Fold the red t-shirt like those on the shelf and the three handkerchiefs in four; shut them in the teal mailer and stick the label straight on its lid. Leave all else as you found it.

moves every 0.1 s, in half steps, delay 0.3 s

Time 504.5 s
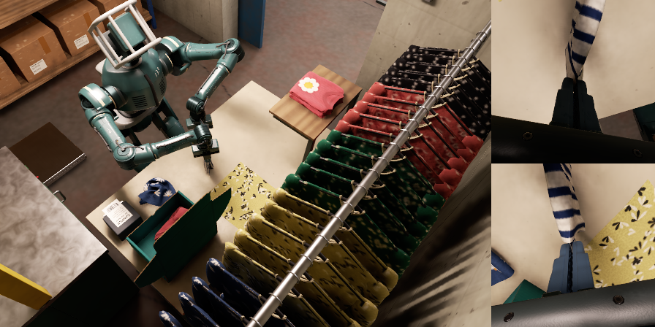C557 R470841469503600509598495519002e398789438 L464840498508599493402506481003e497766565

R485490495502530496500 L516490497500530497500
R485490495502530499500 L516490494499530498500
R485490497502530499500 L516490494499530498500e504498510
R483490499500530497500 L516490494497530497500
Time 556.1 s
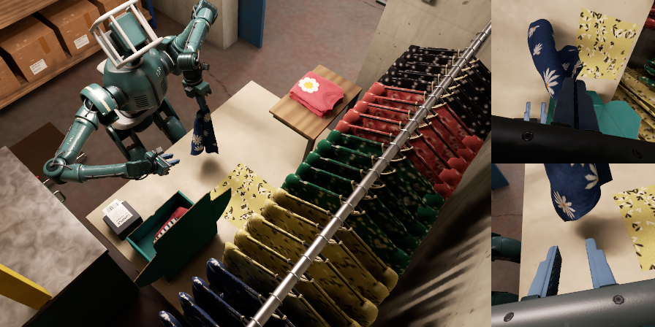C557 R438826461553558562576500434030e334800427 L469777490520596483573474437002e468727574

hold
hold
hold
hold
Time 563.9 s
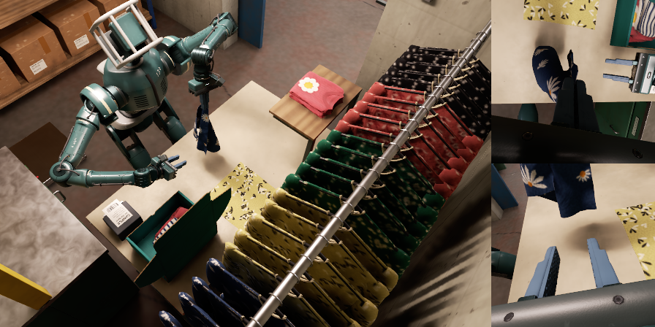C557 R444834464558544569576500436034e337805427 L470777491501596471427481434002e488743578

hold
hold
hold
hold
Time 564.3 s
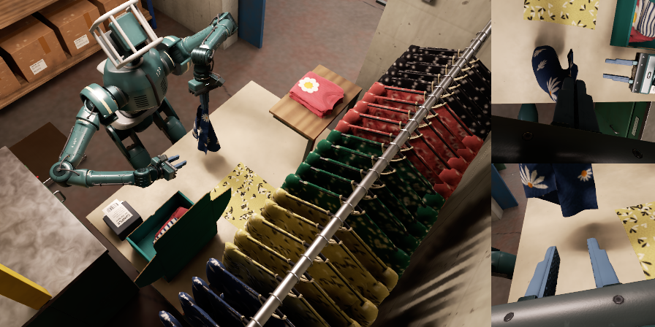C557 R444834464558544569576500436034e337805427 L470777491501596471427481434002e488743578

hold
hold
R509488523503500497496
R519476547506500495500
R524472556508502494500
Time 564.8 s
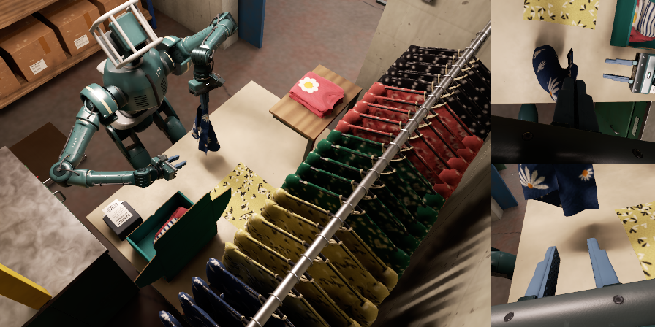C557 R444834464558544569576500436034e337805427 L470777491501596471427481434002e488743578

R520474551508502494500
R512484532
hold
hold
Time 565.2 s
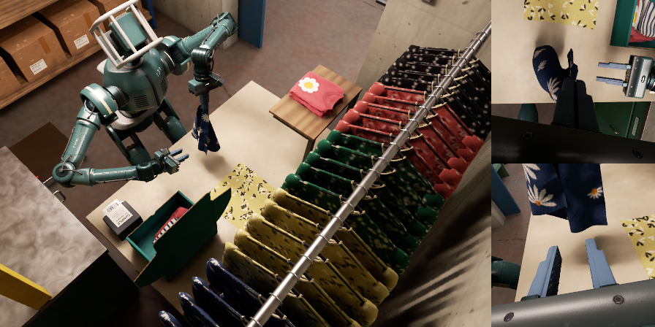C557 R448829473560539570576500435030e341807426 L471777491501596471427481434002e488743578

hold
R500500500
hold
hold
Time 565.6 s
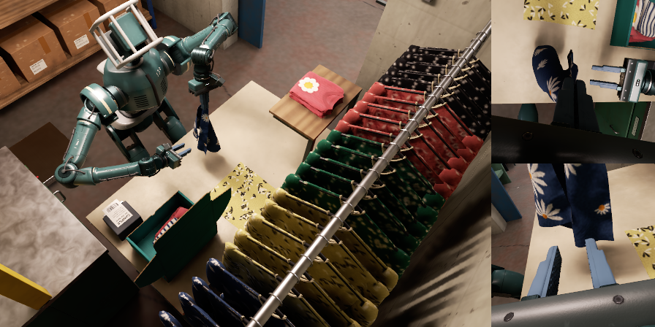C557 R449828476561537570576500435030e342807426 L470777491501596471427481434002e488743578

hold
R512500511500500500490
R524500525e530498495
R527500529e535494494 L500500500
R527498529
R526500528
R525502529
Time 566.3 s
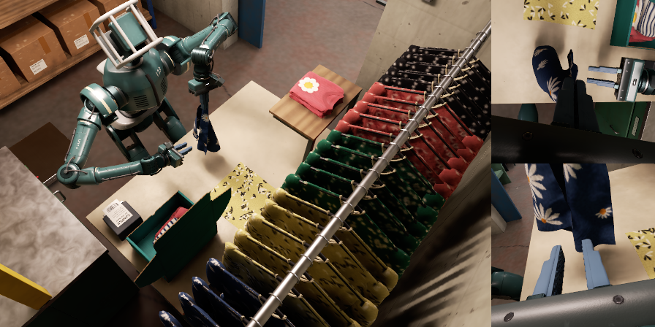C557 R452828479561537570576500435020e347806425 L471777491501596471427481434002e488743578

R526504530
R523504527
R514504517
hold
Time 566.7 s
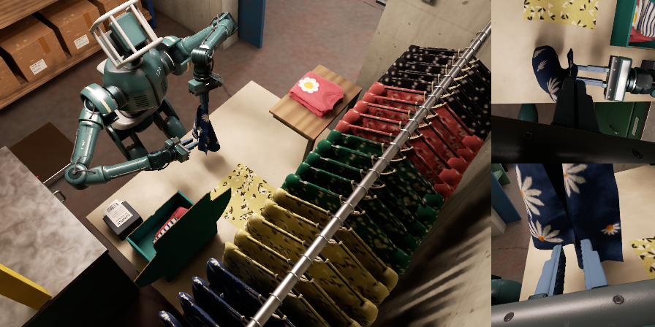C557 R458828486560537570576500435020e354807425 L470777491501596471427481434002e488743578

hold
R499500498500500500497
R500500500
hold
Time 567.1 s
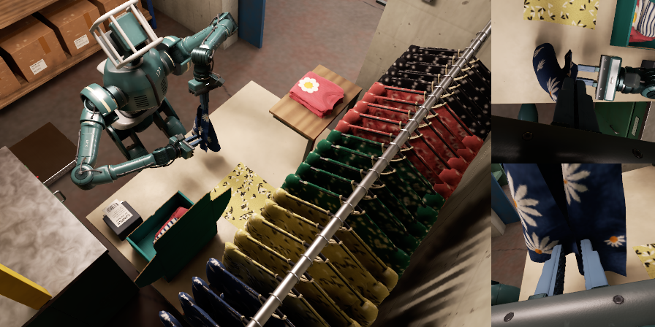C557 R461828489561537570576500435020e357807425 L470777491501596471427481434002e488743578

hold
hold
hold
hold
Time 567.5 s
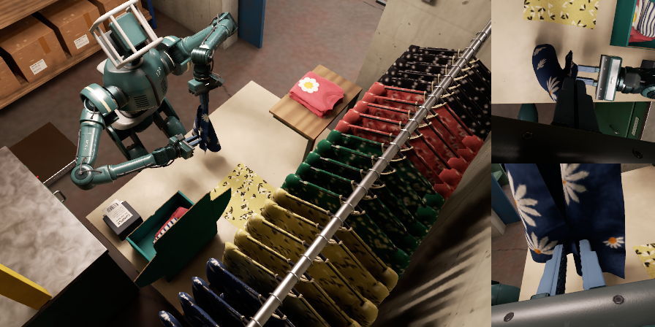C557 R461828489560537570576500435017e357807425 L470777491501596471427481434002e488743578

hold
hold
hold
hold
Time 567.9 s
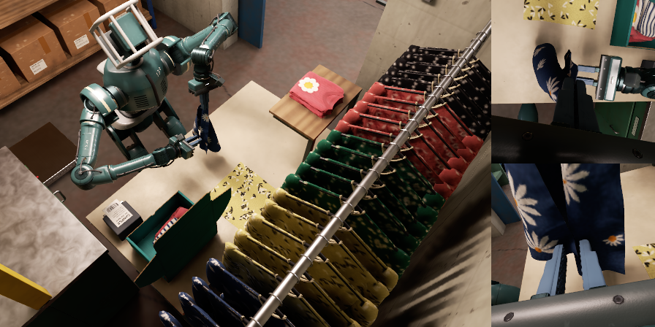C557 R461828489560537570576500435017e357807425 L470777491501596471427481434002e488743578

hold
hold
hold
hold
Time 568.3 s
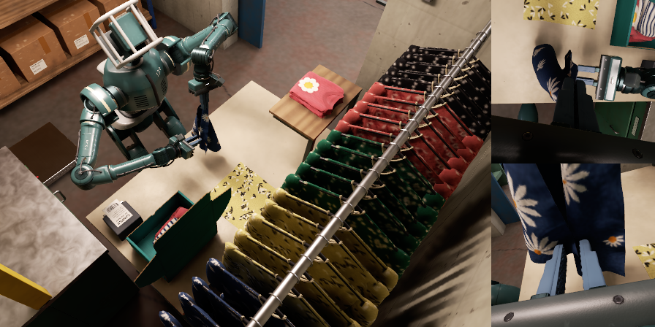C557 R461828489560537570576500435017e357807425 L470777491501596471427481434002e488743578

hold
hold
hold
R502500499500500500491
R504500499500498500491
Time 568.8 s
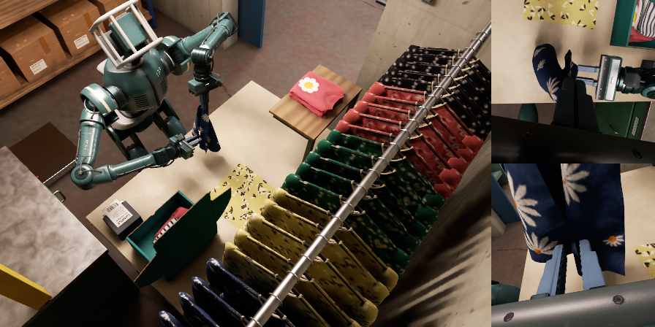C557 R461828489560537570576500435017e357807425 L470777491501596471427481434002e488743578

R503500500500498500487
hold
hold
hold
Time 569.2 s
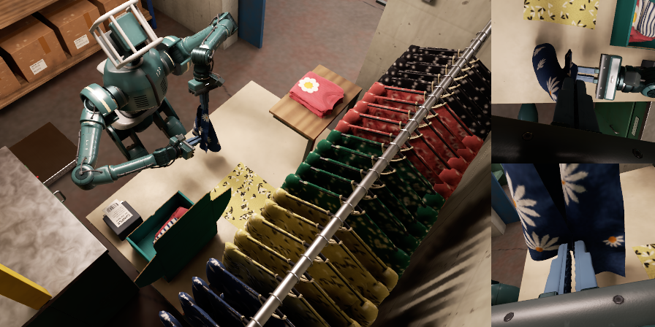C557 R461828489560537571576500436002e358808425 L470777491501596471427481434002e488743578

hold
hold
hold
R498496491495502504500 L505502503501488502500
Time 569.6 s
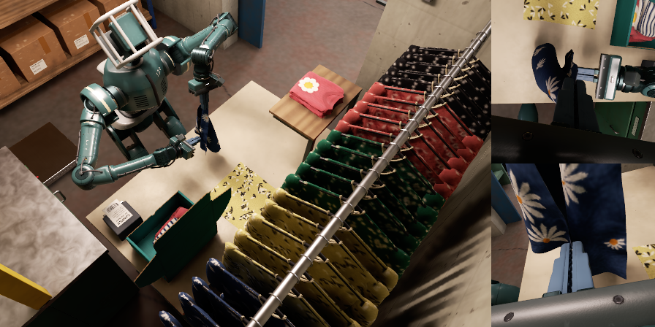C557 R461828489560537571576500436002e358807425 L470777491501596471427481434002e488743578

R496492483488502508500 L511506507501474504500
R492490481485500507500 L512506508501468507500e495492512
R492490481487500506500 L512506508499468508500
R492490481488502508500 L512504505501468507500
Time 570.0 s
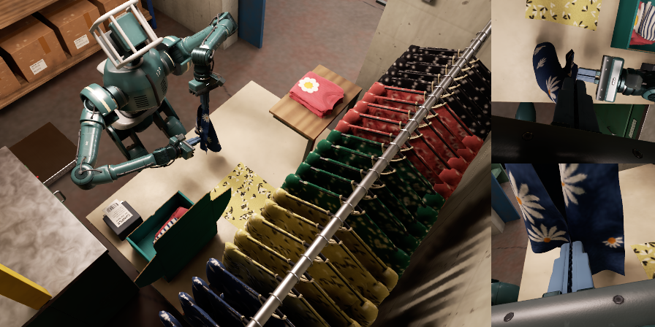C557 R461827487559542569576499435002e357805424 L472778491503596472434480427002e488743578

R493490480487502509500 L512504505501468507500
R494490481485500507500 L514506507501468507500
R494490481487500506500e502470499 L512506508501468507500
R494488481485500507500 L515508508500466506500
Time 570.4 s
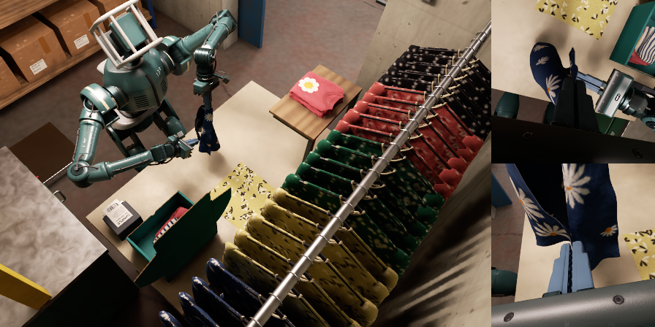C557 R459825483557552564576497435002e357799424 L474779493504596473455477414002e487742580

R496486480484502509500 L516512507500466506500
R500486482485502510500 L519514507500468506500e498494510
R502484480487502509500 L521514509501468504500
R500484479485502510500 L518512509501468504500
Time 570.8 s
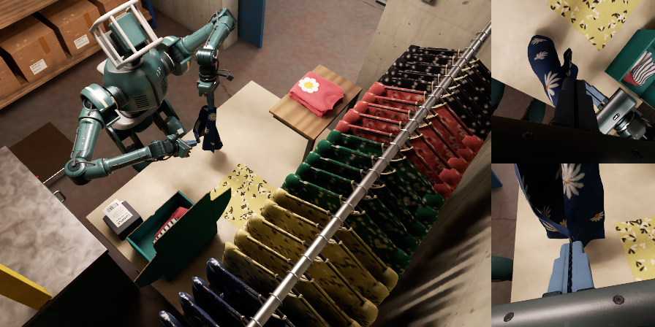C557 R458822478554562557576494435002e357793423 L477781494506596474480476405002e487741582

R500484479484500509500 L518514509500468506500
R502484477484500509500 L521514509500468506500
R500484479485502510500 L521514509501468507500
R500484479485502510500 L519514507502468506500
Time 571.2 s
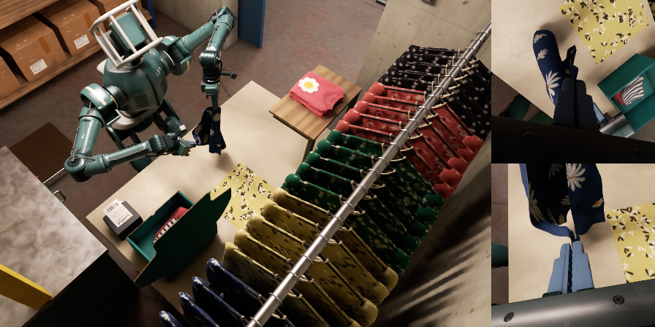C557 R458819474550571549576492435002e360787424 L482784496508597476504476403002e487741584

R500482479484502509500 L519514507501468504500e495494504
R503480479479504510500 L519516507498468504500
R506476479478504511500 L518518506498466504500
R509474479478504514500 L521518503498466504500
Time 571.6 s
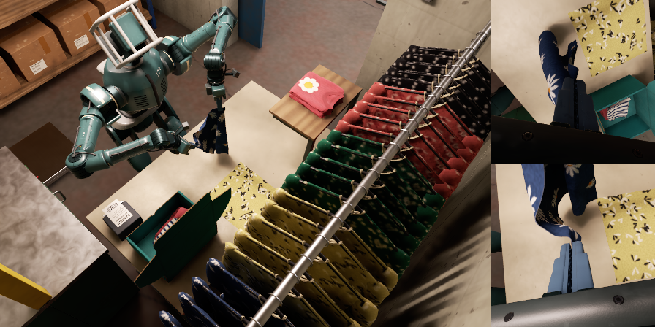C557 R458815469545580540576490435002e363781425 L486787498509597479529477407002e487741585

R507474478478504514500 L521520503500468506500
R507474478476504512500 L520520504498468507500
R506474479476504512500 L520518504497468505500
R507470481475504514500e531454524 L521518503498472504500e498498501
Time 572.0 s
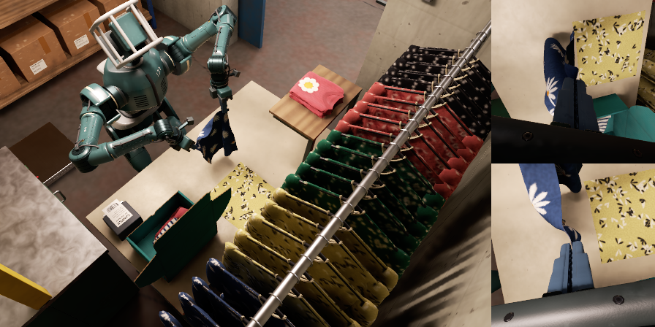C557 R459810464537590524575487435002e369773427 L491791499511597480552478418002e487741585

R509468482473504515500 L521518503500476503500
R508466485473506515500 L520514502498482501500
R507468486475506514500 L520514502497486503500
R504480492484504509500 L511508501498492501500
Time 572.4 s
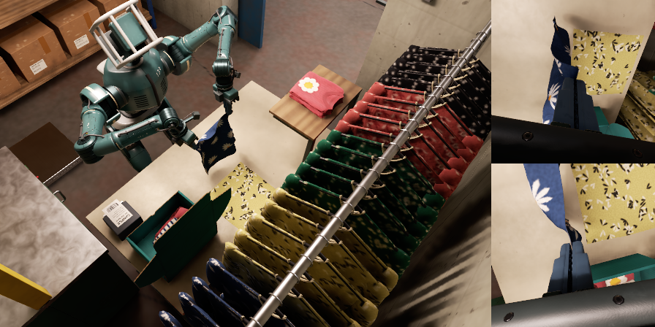C557 R461803460528596506575482436002e376764432 L495796500511598481569479431002e487741585

hold
hold
L500500500500500500500
hold
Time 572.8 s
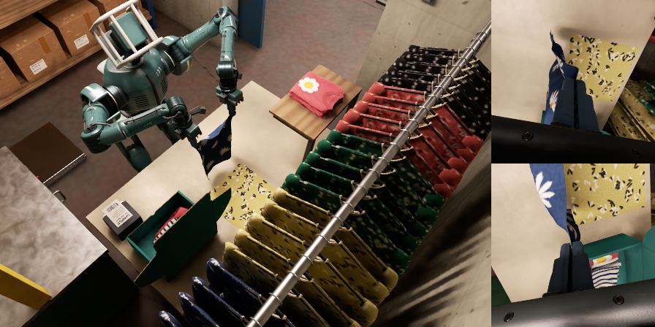C557 R462799458521598493574480436002e381759436 L498797500512598481574479436002e488742586

hold
hold
hold
hold
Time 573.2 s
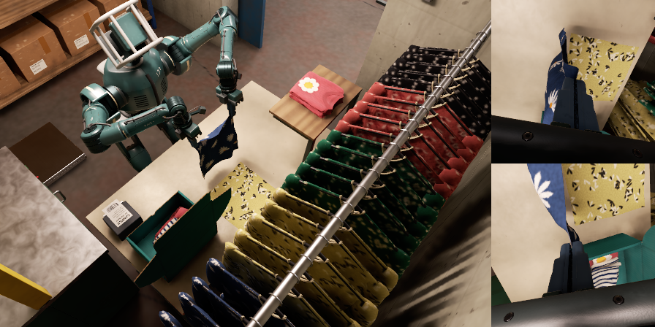C557 R462799458521598493574480436002e381759436 L498797500512598481574479436002e488742586

hold
hold
hold
hold
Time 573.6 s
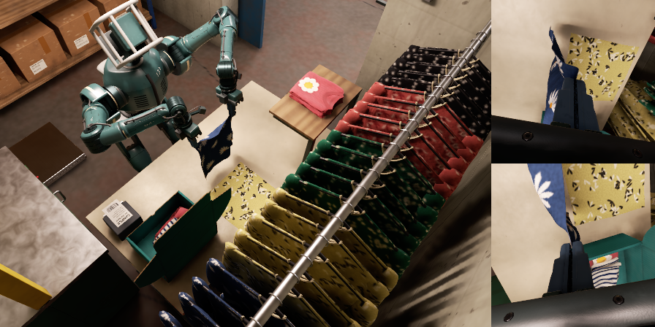C557 R462799458521598493574480436002e381759436 L498797500512598481574479436002e488742586

hold
Le516520500
Le531540500
Le534546497
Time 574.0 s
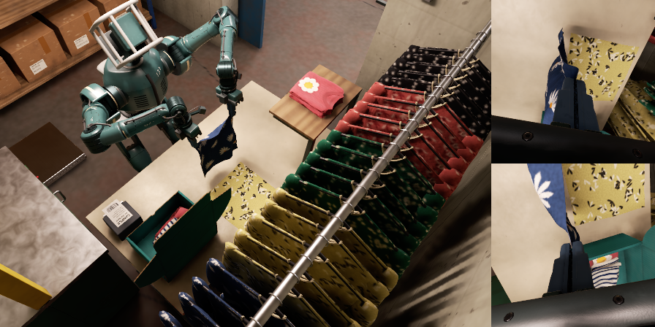C557 R462799458521598493574480436002e381759436 L498797500512598481574479436002e488742586

Le532546494
Le530548493
Le526548491
Le524548488
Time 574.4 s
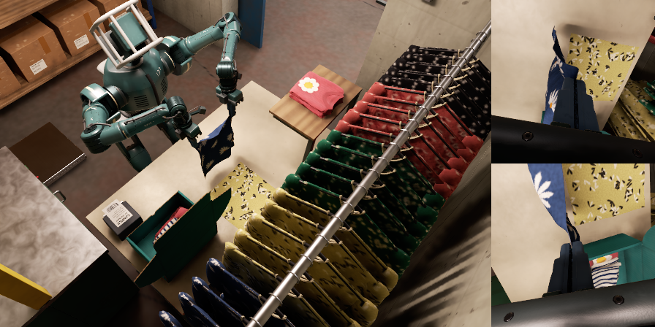C557 R462799458521598493574480436002e381759436 L498797500512598481574479436002e495751585

Le522550486
Le520548483
R502500499 L502500499e517548483
R508508485494500500500 L516508491500498497500e511536482
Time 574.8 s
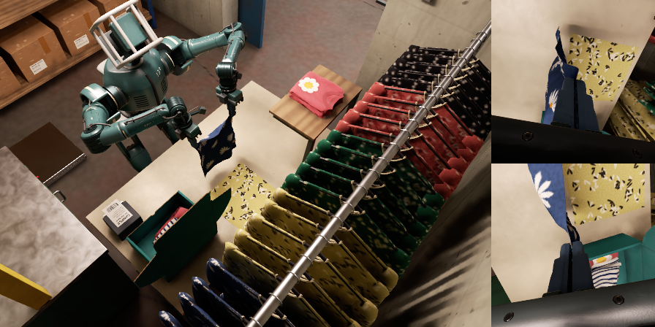C557 R462799458521598493574480436002e381759436 L498797500511598481574479436002e500762583

R520518468492500499500 L531520481499498496500
R521530466493500498500 L533530480498500494500
R515540477495500497500 L524540488498500494500
R502542493495500497500 L504544499496500495500
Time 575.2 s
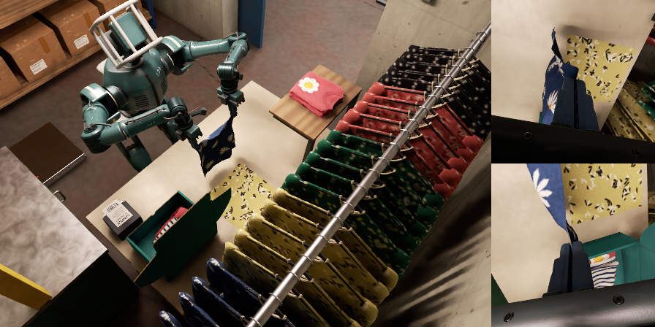C557 R464801454521597490574477437002e382760436 L501799498513597481574478437002e503770580

R490542506496500495500e488508492 L489544509
R480542517 L480540517497500497500
R473538521497500497500 L474538522
R468536524 L468536527
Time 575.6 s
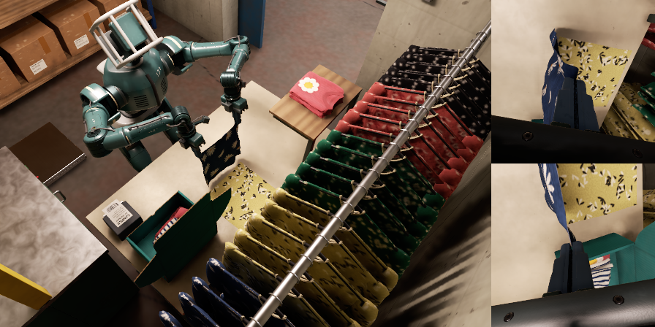C557 R465810452523596487574474438002e381763434 L503809497516596479573474437002e504774581

R466534529 L466534529
R466532529 L466532529
R468532527 L466532529
R468534527501500502500 L468534530
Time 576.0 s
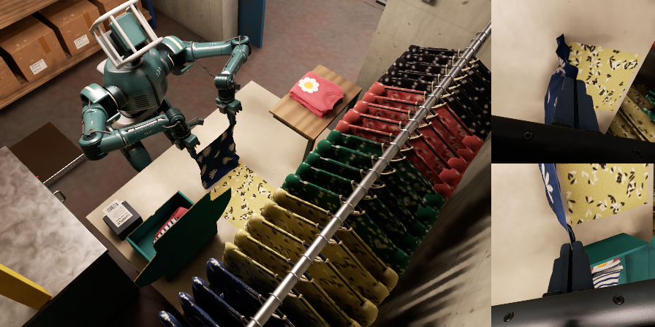C557 R458818458525596486573472438002e378765432 L497817503517596478573473438002e506778587

R468536527 L468534527501500502500
R467536526501500502500e492504496 L468534527
R467536526503500503500 L468536527503500503500
R470534526503500503500 L468536527
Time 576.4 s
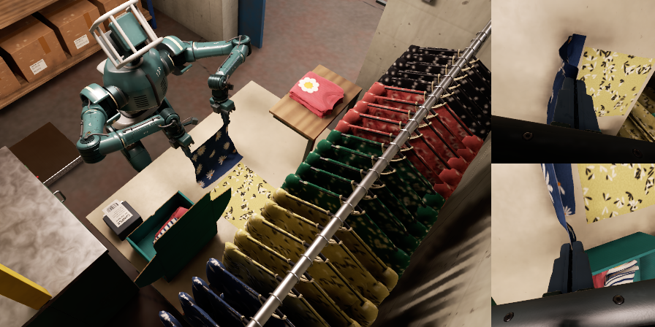C557 R451825464524596486574473438002e375767430 L489824509517596479573473438002e506781591

R470538526503500503500 L468536527503500503500
R470538526504500505500 L468536527504500505500
R468536527504500505500 L470536526504500505500
R471534525504500505500 L473534523504500505500e501528504
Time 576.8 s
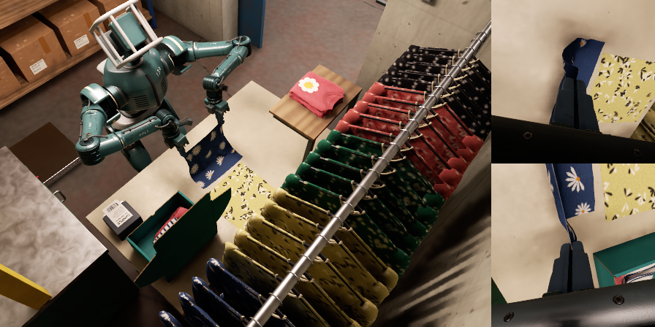C557 R444833470522597488574475438002e374769429 L482832515515597480574475437002e506785594

R476530521504500505500e502506499 L473530521504500505500e502562499
R477528519504500505500e504508499 L476528518504500505500e499602493
R474532522505500506500e506514498 L474532522505500506500e489618491
R471538525506500508500 L472536526506500508500e480610496
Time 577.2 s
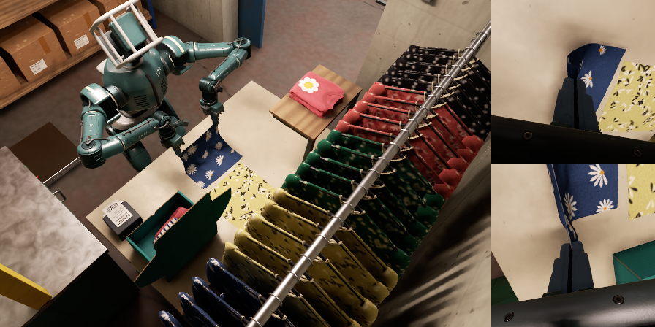C557 R437841475519598491575480437002e375772429 L476839520512598483574480436002e507793595

R470538526508500509500 L469540529508498509500e476594499
R471536525506500508500 L470538526508498509500e476572499
R482522516504500505500 L482522516e484542500
R494506505 L494506505
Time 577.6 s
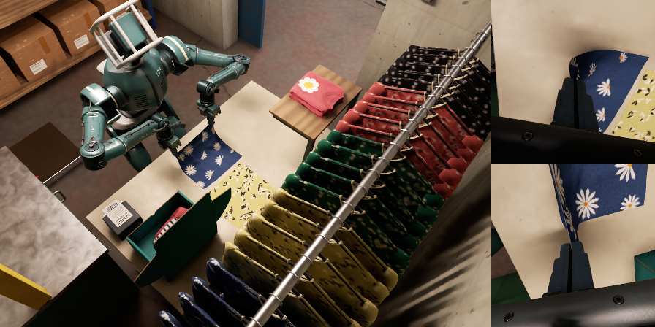C557 R431848481514599495576487436002e376775428 L470847526506599487576487436002e503816594

hold
hold
hold
hold
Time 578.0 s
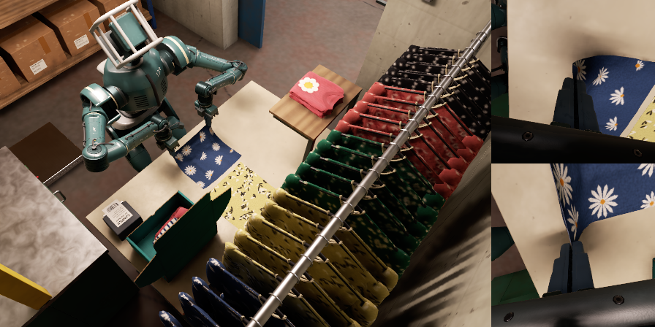C557 R429851483511599497576489436002e377777428 L467850528504599489576490436002e501822595

R515492487501500510500 L515494487507504505500e507480486
R529484475500502518500 L530486474512508508500e513466476
R536484472501502520500 L538484468513508510500e515460474
R535486473504500520500 L537488469512506511500e512460474
R534492471507500518500 L537494469510504512500e509466477
R535500470510500515500 L537502469512502514500e506472474
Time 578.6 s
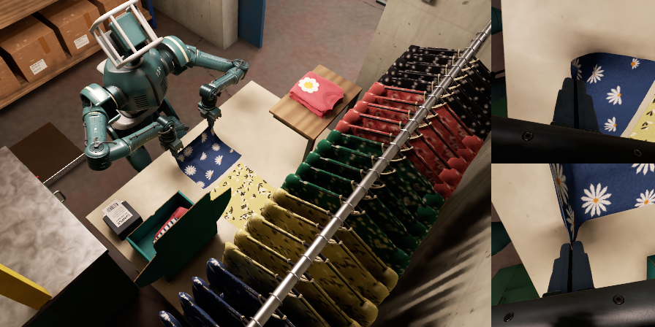C557 R434849478501600497576498435002e381776430 L473847523499600496573498432002e503816591

R536508472513500515500 L535506470513500515500e505474472
R535512473513500515500 L534510469513498515500e504478471
R534516471512500514500 L535518470512498514500e503478469
R532522473513500512500 L534522471512500514500e500482466
